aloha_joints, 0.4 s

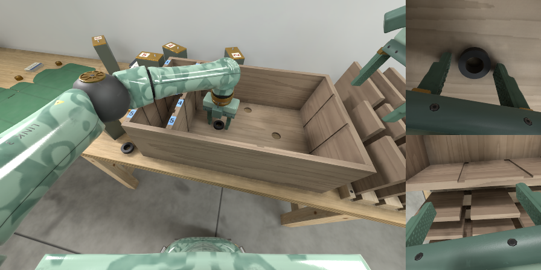R joints 124 72 -87 108 -129 139 -101, 451 -381 238, 0 1 -100, 100 -6 0, 110. L joints 97 -4 -95 61 116 -99 74, 557 -61 19, 1 -1 -100, -38 -93 1, 58. Torso joints 214. Base. Head 0 54. Camera 195 0 450, 58 0 -81, 0 -100 0
[1.693, -0.072, -1.657, 1.068, 2.027, -1.724, 1.290, 0.53, 2.157, 1.259, -1.516, 1.892, -2.256, 2.423, -1.760, 1.00, 0.214, 0.000, 0.000, 0.000, 0.000, 0.951]

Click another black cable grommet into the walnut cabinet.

[1.720, -0.068, -1.648, 1.083, 2.059, -1.750, 1.309, 0.53, 2.157, 1.260, -1.516, 1.893, -2.256, 2.423, -1.760, 1.00, 0.214, 0.000, 0.000, 0.000, 0.000, 0.951]
